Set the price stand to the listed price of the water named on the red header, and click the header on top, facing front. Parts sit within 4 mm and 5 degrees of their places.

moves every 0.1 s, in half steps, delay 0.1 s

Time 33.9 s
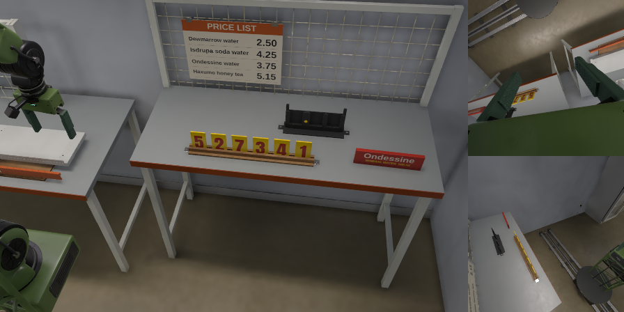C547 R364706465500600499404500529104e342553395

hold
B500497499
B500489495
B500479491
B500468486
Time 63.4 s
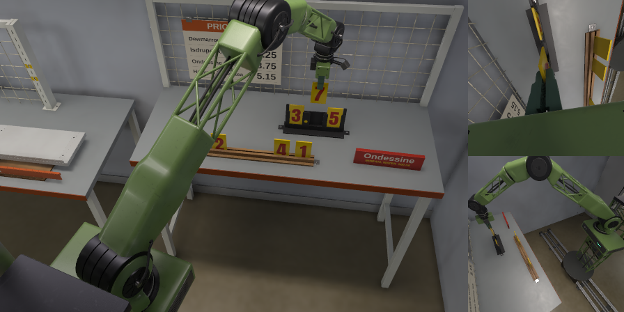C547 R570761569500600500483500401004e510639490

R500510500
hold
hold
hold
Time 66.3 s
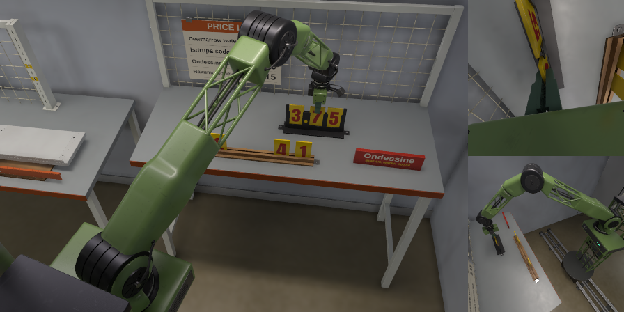C547 R570790569500600500483500401004e516656497

R500496500500500500540
R500492500500500500540
R500480500500500500540
R500464500500500500540
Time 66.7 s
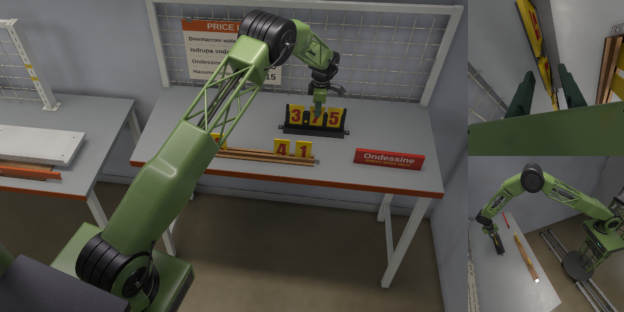C547 R570789569500600500483500401050e515655497

R500444500500500500540
R500432500500500500532
R500440500
R500460500
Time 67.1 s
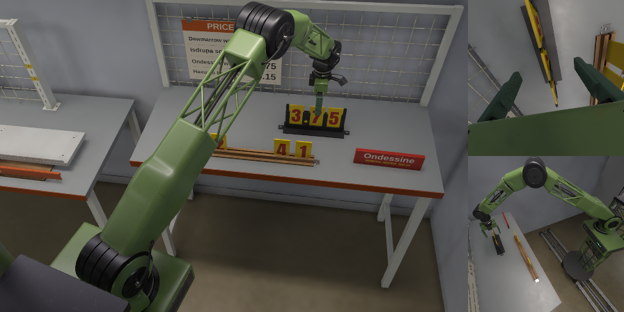C547 R570776569500600500483500401104e513648494

R500482500
R500494500
R500500500
hold
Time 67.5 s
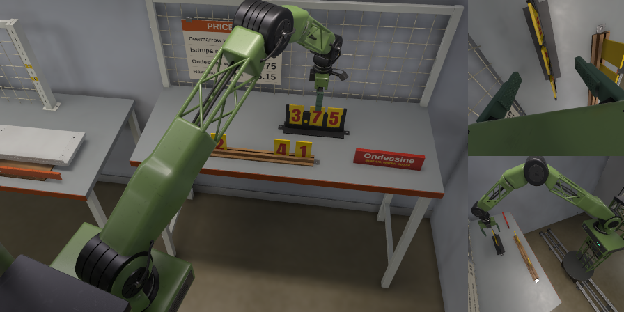C547 R570772569500600500483500401104e512645493

hold
hold
B501496497
B504485488
B508469475
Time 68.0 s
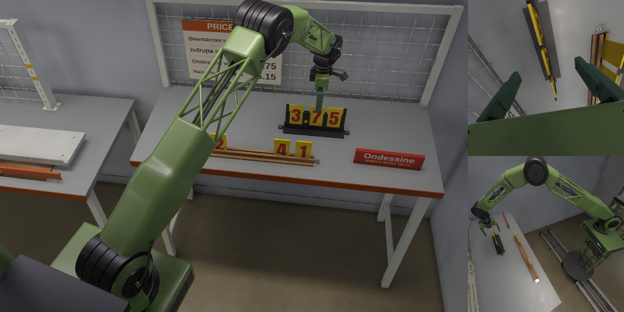C547 R571772569500600500483500401104e513645492

B511456465
B513451461
B515454463
B514463470
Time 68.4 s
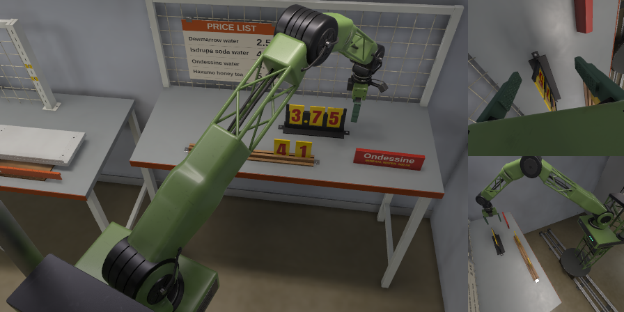C547 R614773546500600500472500404104e552645475

B508476481
hold
hold
hold
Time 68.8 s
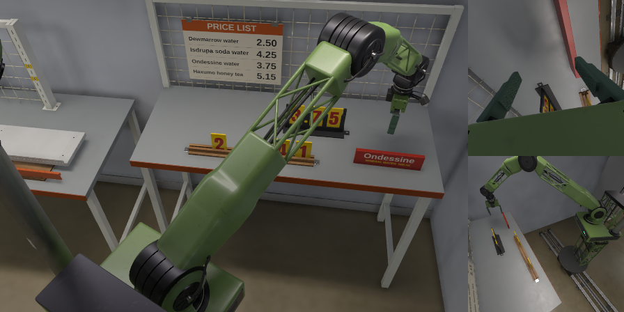C547 R633772536499600500467500405104e563645469

hold
hold
hold
hold
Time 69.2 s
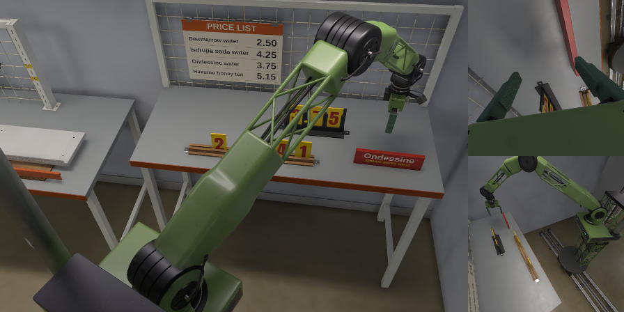C547 R631773537500600500468500405104e562645470

hold
R500508486500498500500
R501518468500496500500
R503530450500492500500
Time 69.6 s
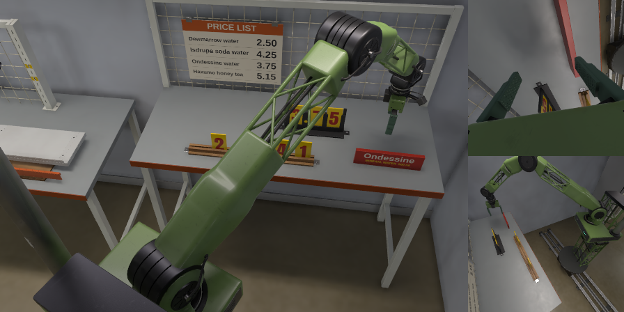C547 R631774535500600500469500405104e562645470

R503542440500488500500
R503552438500486500500
R502554442500486500500
R502550460500490500500
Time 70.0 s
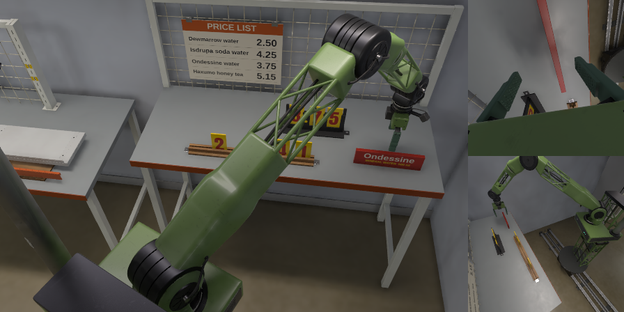C547 R632784522500600500477500403104e566644465

R501542480
R499530494
R500518498
R500506500
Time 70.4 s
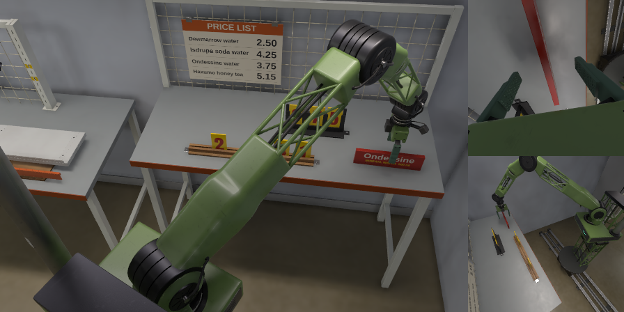C547 R632792518500600500480500402104e569647464

hold
R500500500
hold
R500504500500500500460
R500522500500500500460
R500544500500500500460
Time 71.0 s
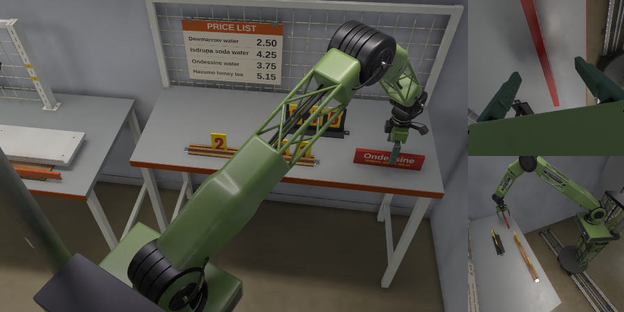C547 R632793517500600500480500402104e569648464

R500558500
R498558500
R500540502500500500460
R500524500500500500460
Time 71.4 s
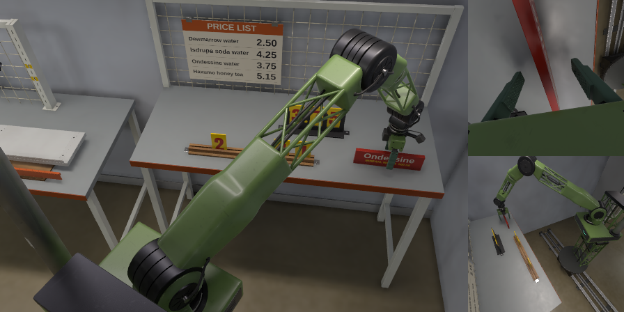C547 R632804517500600500480500402084e572656467

R500510500500500500460
R500502500500500500460
R500500500500500500460
R500500500
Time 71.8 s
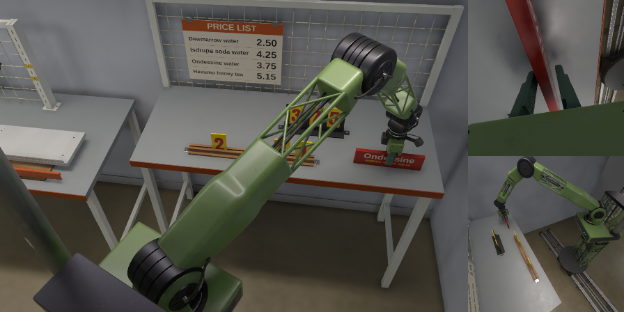C547 R632807518500600500480500402026e573658467

hold
R500498500
R500486500
R500470500
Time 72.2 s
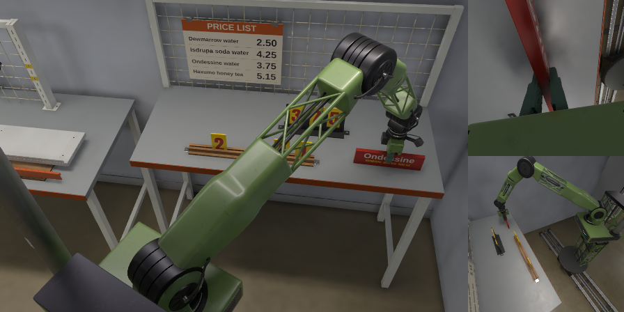C547 R632807518500600500480500402014e573658467

R498444502
R493422505
R484406512
R475400521
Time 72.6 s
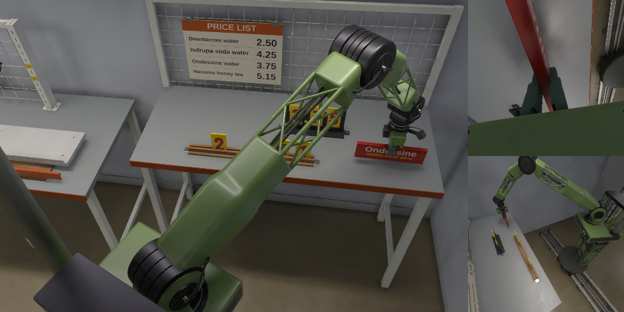C547 R631796518500600500480500402014e569650465

R463406531
R452414540500498500500
R440430550
R429444558
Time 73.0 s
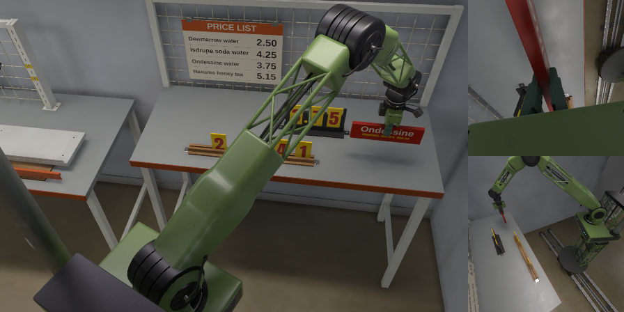C547 R623775524500600500481500402014e559636465

R424462564
R420474567
R418488567500498502500
R417494569
